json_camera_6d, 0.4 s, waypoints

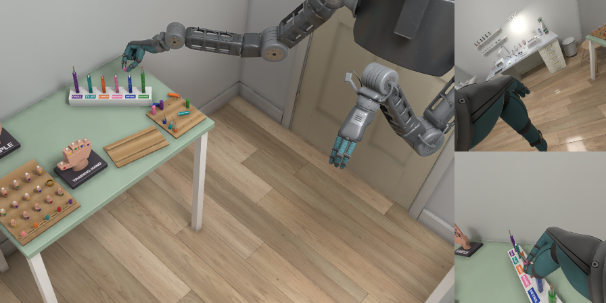R -368 -310 2032, -53 82 22, -72 -57 39, 1, tips 15 35 124, 16 58 125, 7 45 63, -10 43 56. L 326 -10 1571, -7 65 76, 52 -63 58, 96, tips 15 12 123, 21 -106 124, 4 -106 125, -13 -107 122. Base. Camera 2301, 7 -65 -76
{"right": {"position": [-0.368, -0.310, 2.032], "rotation": [-0.446, -0.045, -0.894, -0.724, -0.569, 0.390], "gripper": 0.001, "thumb": [0.015, 0.035, 0.124], "index": [0.016, 0.058, 0.125], "middle": [0.007, 0.045, 0.063], "ring": [-0.010, 0.043, 0.056]}, "left": {"position": [0.326, -0.010, 1.571], "rotation": [-0.853, -0.434, 0.288, 0.516, -0.628, 0.583], "gripper": 0.096, "thumb": [0.015, 0.012, 0.123], "index": [0.021, -0.106, 0.124], "middle": [0.004, -0.106, 0.125], "ring": [-0.013, -0.107, 0.122]}, "base": [0.000, 0.000, 0.000]}

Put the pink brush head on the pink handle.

{"right": {"position": [-0.407, -0.307, 2.059], "rotation": [-0.336, -0.192, -0.922, -0.741, -0.551, 0.385], "gripper": 0.000, "thumb": [0.017, 0.048, 0.120], "index": [0.018, 0.046, 0.121], "middle": [0.006, 0.044, 0.064], "ring": [-0.010, 0.043, 0.056]}, "left": {"position": [0.325, -0.009, 1.571], "rotation": [-0.853, -0.434, 0.289, 0.516, -0.628, 0.583], "gripper": 0.096, "thumb": [0.015, 0.012, 0.123], "index": [0.021, -0.106, 0.124], "middle": [0.004, -0.106, 0.125], "ring": [-0.013, -0.107, 0.122]}, "base": [0.000, 0.000, 0.000]}
